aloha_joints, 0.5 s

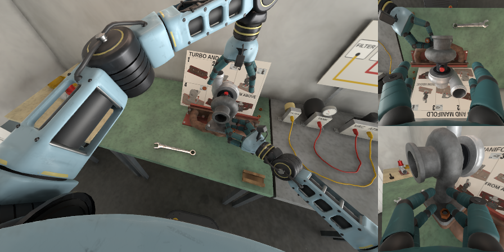R joints 1 52 -34 121 -115 8 -113, 480 -86 177, 67 73 -17, 74 -68 -1, 19, tips 19 -18 131, 19 17 131, -19 18 131, -19 -17 131. L joints 102 -6 -80 48 92 -104 -40, 532 -45 347, 1 1 -100, 9 100 1, 112, tips 19 66 131, 19 -66 131, -19 -66 131, -19 66 131. Torso joints 803. Base. Head 11 54. Camera 128 12 633, 57 12 -81, 20 -98 0
[1.780, -0.102, -1.393, 0.836, 1.609, -1.820, -0.707, 1.00, 0.019, 0.066, 0.131, 0.019, -0.066, 0.131, -0.019, -0.066, 0.131, -0.019, 0.066, 0.131, 0.023, 0.906, -0.586, 2.108, -2.006, 0.142, -1.976, 0.17, 0.019, -0.018, 0.131, 0.019, 0.017, 0.131, -0.019, 0.018, 0.131, -0.019, -0.017, 0.131, 0.803, 0.000, 0.000, 0.000, 0.200, 0.943]

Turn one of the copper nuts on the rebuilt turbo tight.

[1.782, -0.094, -1.391, 0.850, 1.611, -1.822, -0.699, 1.00, 0.019, 0.066, 0.131, 0.019, -0.066, 0.131, -0.019, -0.067, 0.131, -0.019, 0.067, 0.131, -0.103, 0.930, -0.505, 2.174, -2.005, 0.129, -2.005, 0.17, 0.019, -0.017, 0.131, 0.019, 0.018, 0.131, -0.019, 0.014, 0.130, -0.019, -0.017, 0.131, 0.802, 0.000, 0.000, 0.000, 0.200, 0.943]
